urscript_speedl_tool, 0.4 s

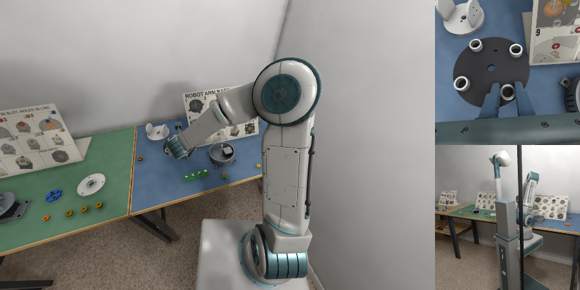R -168 534 457, -20 77 61, 95 0 30, 22. Base. Head 2 48. Camera 643, 0 74 67, 100 0 0

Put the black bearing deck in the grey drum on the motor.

speedl(in_tool([0.005, 0.067, -0.057, -0.46, 0.00, 0.55]), a=5)
rq_move(254)
set_base([0.000, 0.000, 0.000])
set_head([0.00, 0.00])
